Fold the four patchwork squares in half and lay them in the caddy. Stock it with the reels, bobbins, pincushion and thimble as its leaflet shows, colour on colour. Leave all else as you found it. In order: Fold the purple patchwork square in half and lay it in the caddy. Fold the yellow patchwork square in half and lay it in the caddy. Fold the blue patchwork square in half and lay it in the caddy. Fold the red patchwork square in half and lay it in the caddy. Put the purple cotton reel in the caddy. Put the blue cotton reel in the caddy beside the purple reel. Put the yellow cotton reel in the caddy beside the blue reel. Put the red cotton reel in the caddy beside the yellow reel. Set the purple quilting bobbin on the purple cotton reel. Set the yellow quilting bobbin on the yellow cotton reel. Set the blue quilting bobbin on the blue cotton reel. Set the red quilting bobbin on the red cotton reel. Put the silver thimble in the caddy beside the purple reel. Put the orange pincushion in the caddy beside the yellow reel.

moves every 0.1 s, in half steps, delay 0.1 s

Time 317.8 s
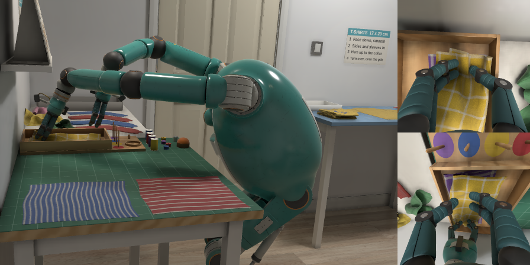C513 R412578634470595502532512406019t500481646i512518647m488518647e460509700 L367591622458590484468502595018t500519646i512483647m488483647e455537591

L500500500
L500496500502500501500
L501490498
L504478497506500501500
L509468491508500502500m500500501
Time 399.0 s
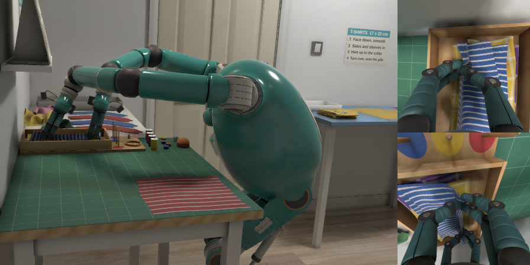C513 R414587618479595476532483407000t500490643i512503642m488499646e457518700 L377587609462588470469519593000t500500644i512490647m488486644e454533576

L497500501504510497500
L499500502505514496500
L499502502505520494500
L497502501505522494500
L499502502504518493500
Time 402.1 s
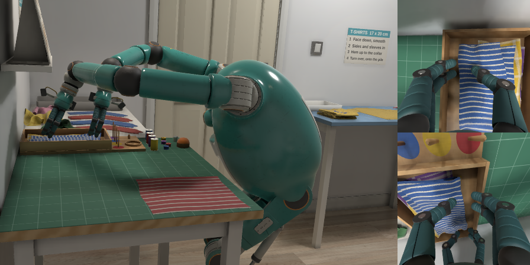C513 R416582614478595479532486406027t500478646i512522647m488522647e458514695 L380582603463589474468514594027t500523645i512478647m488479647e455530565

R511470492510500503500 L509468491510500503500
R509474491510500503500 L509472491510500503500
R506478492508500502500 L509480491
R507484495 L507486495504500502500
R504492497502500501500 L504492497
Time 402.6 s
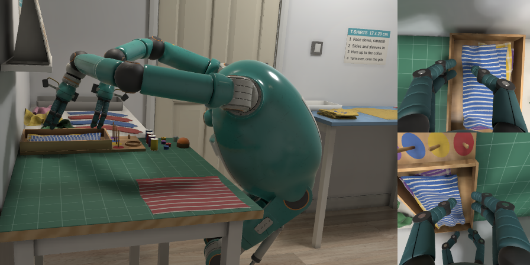C513 R419574612476596486532494406027t500478646i512522647m488522647e459509690 L383574601460590481468506594027t500523645i512478647m488479647e457527558

hold
hold
hold
R506498492t500492500i500508500m500507500e503490490 L507498490501500498500t500508500i500492500m500492500
R513494480501500498500t500489500i500511500m500510500 L514494478t500511500i500490500m500489500
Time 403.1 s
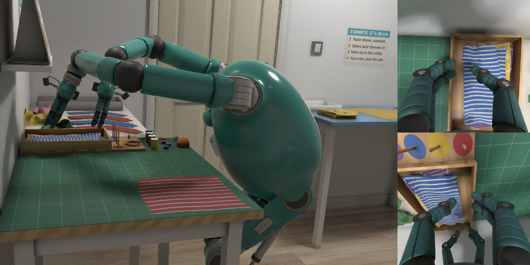C513 R419574612476596486532495405027t500477646i512522647m488522647e459509690 L383574601460590481468505595027t500523645i512478647m488478647e457527557

R522490466502500496500 L522490466502500496500t500509500m500491500
R531488458502500496500 L529488457503500495500
R539484451502500496500 L539484451503500495500
R545486449505500496500 L546486447504500493500
R550490452505500496500 L549490449504500493500
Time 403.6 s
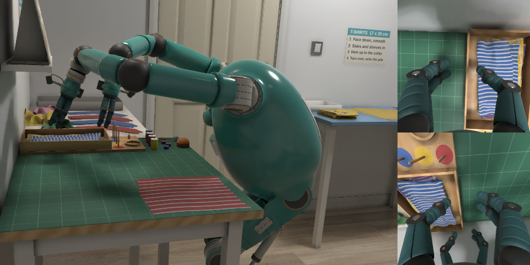C513 R428571602479597488532496405048t500467646i512532647m488532647e461507681 L392571590463592483468504595047t500533646i512468647m488468647e461525546

R550492456503500495500 L552494453504500493500
R553496462503500495500e514488464 L555496459505498491500
R558498467503500495500e515486467 L557498464505498491500
R563500470503500495500e513490471 L564500468503500490500
R568502474503498495500e512492472 L567500472503500490500
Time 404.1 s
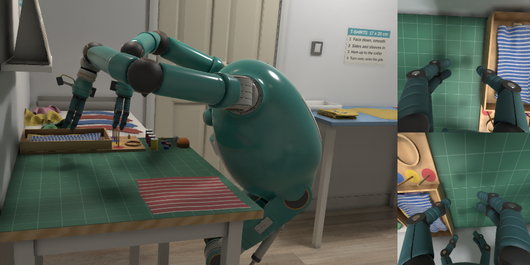C513 R445569590484598492532497405048t500467646i512532647m488532647e465504669 L409569578471595487468503595047t500533646i512468647m488468647e473523527

R571500476503498495500e514490478 L569498475505500491500
R574500480504500493500e514490478 L573500477503500490500e542488459
R572498483e513490480 L574500480503500490500
R574500484501500494500e513490480 L572500483503500490500
R573502486502500492500e515490481 L574502484503500490500
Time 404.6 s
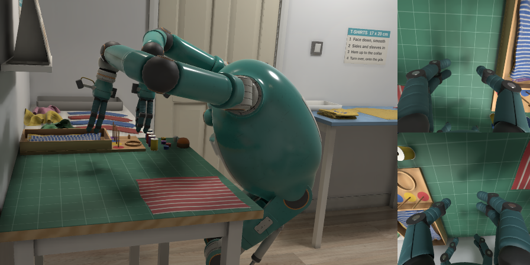C513 R466569585489599494532498405048t500467646i512532647m488532647e469501663 L430569572479597491468502595047t500533646i512468647m488468647e484520516

R571500490503500495500 L571502485505500491500
R572504492503500495500 L570504487505500491500
R572506492503500495500 L570506491502498492500
R571508494503498495500 L571508494502498492500
R570510496503498495500e516492479 L571510494502500492500
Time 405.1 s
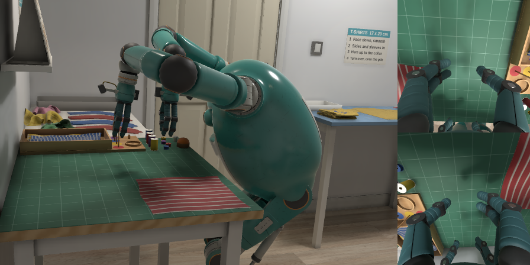C513 R484570583493600497532499405048t500467646i512532647m488532647e472499658 L448570570485599493467501595047t500533646i512468647m488468647e493519510

R564512498e516490482 L565510496504500493500
R556510500502500496500e513496484 L556510497504498493500
R542508502e508500489 L541508499
R527506500e505498494 L529506501502500496500
R513502500499500497500 L515504501
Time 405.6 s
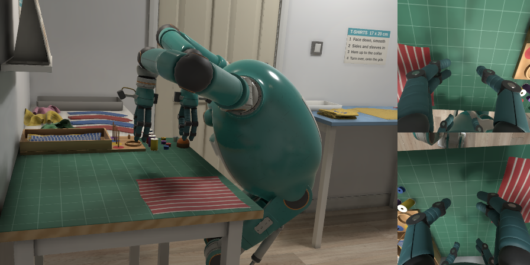C513 R499573583496600498533500406048t500467646i512532647m488532647e477498653 L463573569490599496467500594047t500533646i512468647m488468647e503517505

R504500500
R500500500
hold
hold
B499503500
B497507500
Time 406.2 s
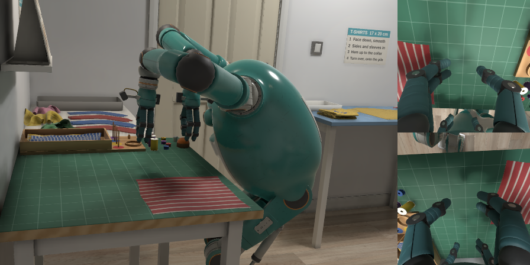C513 R500573583497600498533499406048t500467646i512532647m488532647e476498652 L464573569490599496467500594047t500533646i512468647m488468647e504517505

B495512500
B494517500
B492522500
L499500497 B491525500
B490528499
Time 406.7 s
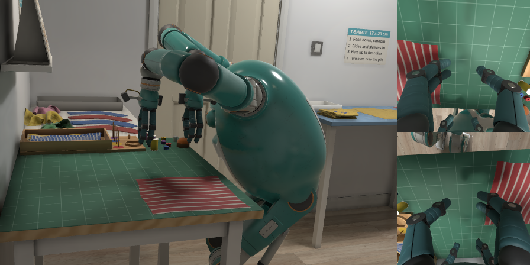C513 R503573576497600498533499406048t500467646i512532647m488532647e479498645 L467573562490599496467501594047t500533646i512468647m488468647e506517498

B488531499
B487534500
B487536500
B487536500
B486536499
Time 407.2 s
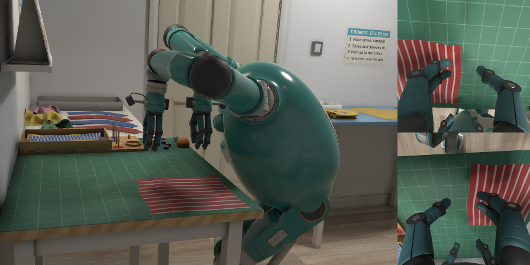C513 R509573558497600498533499406048t500467646i512532647m488532647e486498628 L473573544490599496467500594047t500533646i512468647m488468647e513517480

B487535499
B487534500
B488532500
B489530500
B490527500
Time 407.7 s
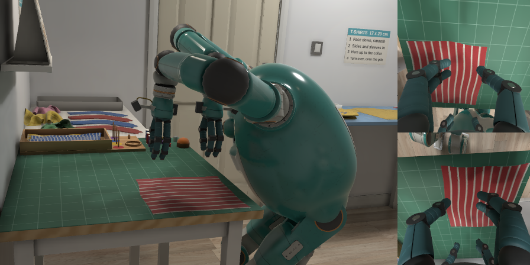C513 R516573539497600498533499405048t500467646i512532647m488532647e493498609 L480573525490599496467500594047t500533646i512468647m488468647e520517461

B491523500
B493519499
B495515499
B496510500
B498505500
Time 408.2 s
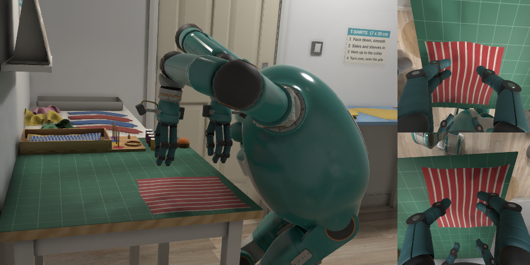C513 R521573526497600498532499405048t500467646i512532647m488532647e498498596 L485573512490599496467500595047t500533646i512468647m488468647e524517448

hold
hold
hold
hold
hold
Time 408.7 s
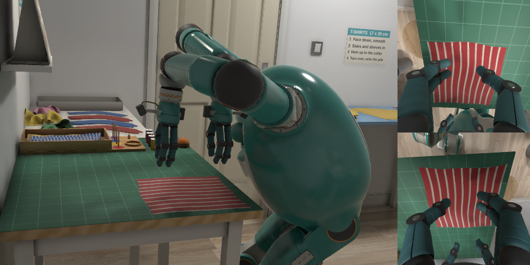C513 R521573526497600498532499405048t500467646i512532647m488532647e498498596 L485573512490599496467500595047t500533646i512468647m488468647e524517448

R502506501 L502506501
R502514501 L501514503501502498500
R504524500501502498500 L501524503500502496500
R507532499 L503532504501502494500
R508538502501502498500 L504538505503502495500
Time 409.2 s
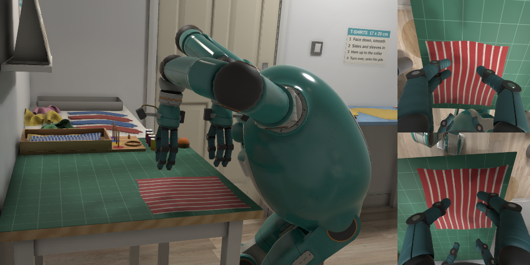C513 R522577525498600498532499405048t500467646i512532647m488532647e497500594 L485577512493600496468501595047t500533646i512468647m488468647e523519448

R508542502501504498500 L504542505503502495500
R508544502 L503544504501504494500
R508544502500502500500e500512491 L503542504
R506538501 L503538504501502498500
R505534503 L501534503501502498500
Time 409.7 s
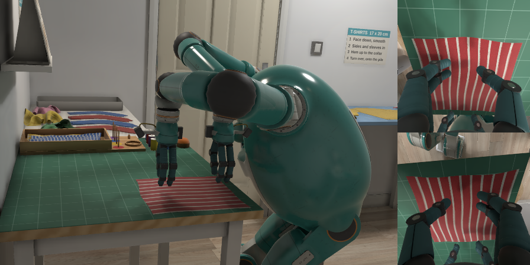C513 R524588526499600499530499404048t500467646i512532647m488532647e497504592 L486588513497600498471501596047t500533646i512468647m488468647e521522448

R504526502 L501526503501500498500
R502518501 L502518501501500498500
R500514500500502500500 L500514500
R500514500 L500514500
R500510500 L500510500
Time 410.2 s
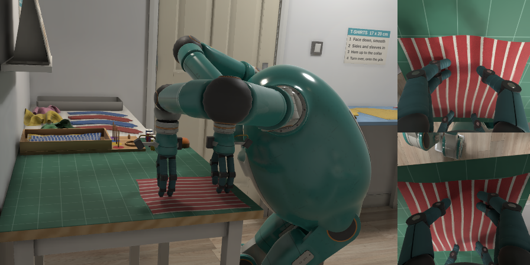C513 R525595526499600499529499404048t500467646i512532647m488532647e496508590 L486595514499600499471501596047t500533646i512468647m488468647e519525448

R500508500 L500506500
L500504500
R500506500 L500504500
Li500500499
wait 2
Rt500505500i500495500m500495500 Lt500495500i500505500m500505500
Li500504500
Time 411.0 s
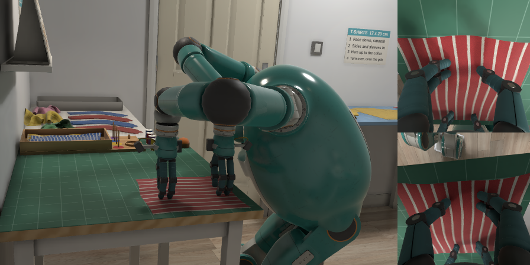C513 R525596526498600499529499404048t500466646i512532647m488531647e496508590 L487596514499600498471501596046t500532646i512469646m488468646e519526448

Rm500495500 Lt500495500i500504500
Rt500501500i500495500m500495500 Lt500495500i500504500
Rm500495500 Lt500495500i500504500m500505500
Ri500499500m500495500 Lt500495500i500504500m500501500
Rm500495500 Lt500494500i500504501
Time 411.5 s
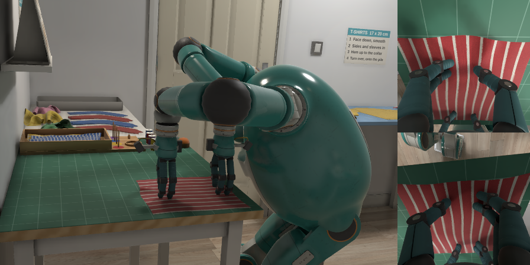C513 R525596526499600498528499404043t500467646i512531647m488523647e496508590 L487596514499600498471501596036t500526646i512476646m488469647e519526448

Rm500495500 Lt500494500i500504501
Rm500495500 Lt500494500i500505500m500501500
Rm500495500 Lt500498500i500506500m500501500
Rm500495500 Lt500499499i500506500
Rm500495500 Li500506500m500501500
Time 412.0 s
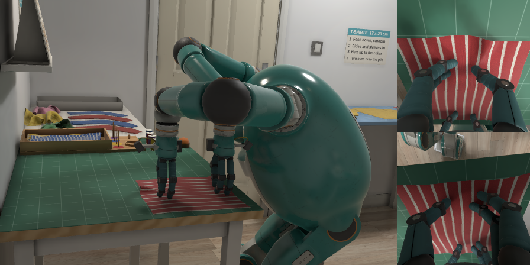C513 R525596526498600499528499404040t500467646i512532647m488517647e496508590 L487596514498600499471501596031t500523646i512482647m488467647e519526448

Rm500494500 Li500506500
Rm500494500 Li500506500
Rm500494500 Li500507499
Rm500498500 Lt500495499i500505498m500504500
Rt500511497i500492498m500491496 Lt500485495i500512495m500512498
Rt500522494i500485496m500484493 Lt500477490i500519491m500519495
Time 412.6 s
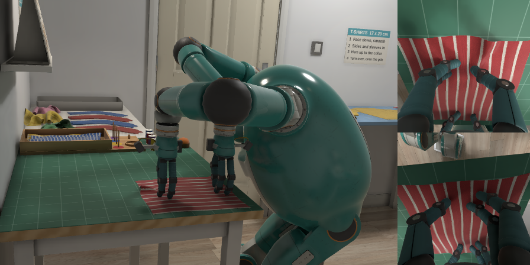C513 R525596526498600498529499404035t500469646i512529646m488511647e496508590 L487596514499600498471501596020t500517644i512490646m488470647e519526448

Rt500528490i500480494m500479490 L499504502t500478490i500517492m500522494
Rt500522492i500482495m500484493 Lt500485493i500513495m500516495
Rt500514495i500486497m500488496 Li500510497m500509498
Ri500491499m500489497 Lt500491496i500512496m500506499
Rt500508497i500494499m500488495 Lt500491496i500511495m500505499
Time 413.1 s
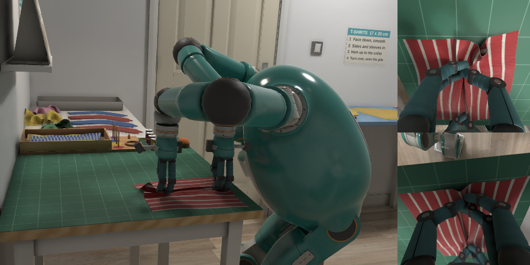C513 R525596526498600499529499404000t500494638i512507641m488495642e496509590 L487596514499600499471501596000t500501638i512501642m488491641e519526448

Rt500509497i500495499m500487494 Lt500490496i500511495m500505499
Rt500510496i500495499 Li500512495m500505499
R500500500t500511496 Lt500490495m500505498
Rt500512495i500495499 L498500499t500489495i500514494m500506498
R500500500 Lt500488494i500514493m500506498
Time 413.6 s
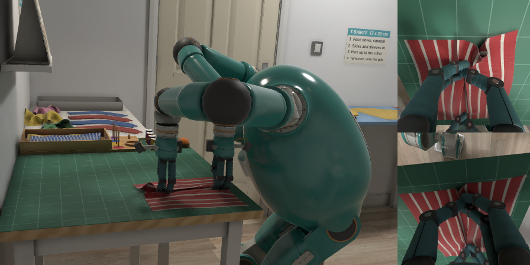C513 R525596526498600499529499404000t500495640i512503641m488494643e496509590 L486596514499600499471501596000t500499639i512503644m488494641e519526448

Rt500512494i500494498
Lt500487493i500515492m500506498
hold
Ri500494497 Li500516492
Lt500487492m500507498
R500498500 Lm500507497
R500496500 L500498500t500486491
R500492500 L502492501m500507497
R500490500 L500488500
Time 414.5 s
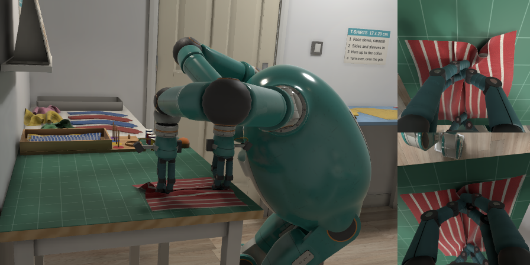C513 R525595526499600499529499404000t500496640i512502642m488494643e496508590 L486596514499600499471501596000t500498641i512503645m488495642e520525448

R500488500 L500488500
R500486500t500512493 L500486500
R500484500t500491505i500509505m500506503 L500484500
R500484500t500495505i500505505 L500486500
R500486500i500503504e504490500 L500488500
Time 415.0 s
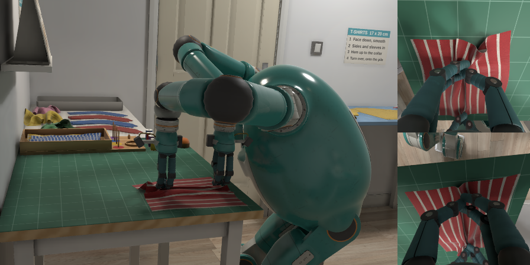C513 R525592526498600499529499404000t500495641i512503642m488495644e496507591 L486592514498600499471501596000t500498641i512503645m488495642e520524448

R500490500t500499503i500498502m500507502e504490502 L500490500
R500494500t500501502i500497500m500506501e502494501 L500492500
Rt500498501i500498499m500504500
Rt500498500i500497498
Rt500497500i500497499
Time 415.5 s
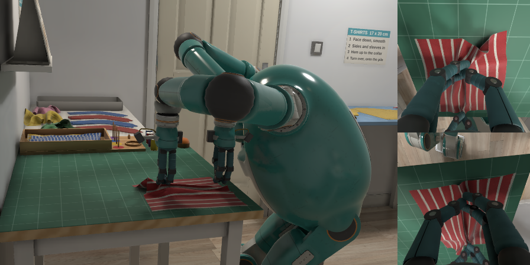C513 R525590526498600499529499404000t500496643i512506646m488501645e497505591 L487590514499600499471501596000t500498641i512503645m488495642e520523448

R500500500 L500500500
Rt500493502i500501500m500507502 Lt500492495i500509494m500503498
Rt500484502i500511500m500518502 Lt500510502i500490500m500491502
Rt500475502i500517500m500522502 Lt500525505i500473503m500481504
Rt500479501i500520500m500522500 Li500476502m500480504
Ri500515500m500516500 Lt500522504m500484502
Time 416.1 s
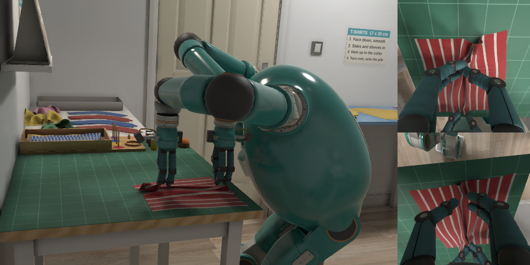C513 R525590526498600499529499404028t500474645i512519646m488520647e497505591 L487590514499600499471501596016t500516644i512485646m488481646e520523448

Rt500495500m500509500 Lt500513501i500487500m500491501
Rt500499500
Rm500501500
hold
Rt500501500m500499500
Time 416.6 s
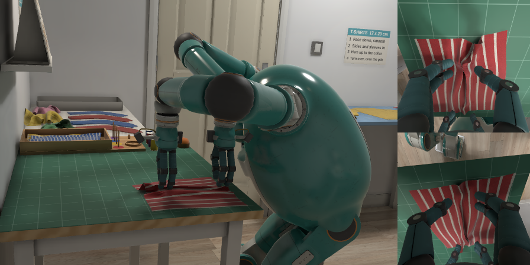C513 R525590526498600499529499404041t500470645i512528646m488529647e497505591 L487590514499600499471501596039t500529645i512472646m488472647e520523448

L500502500
hold
R500502500
hold
R500502500 L500502500
hold
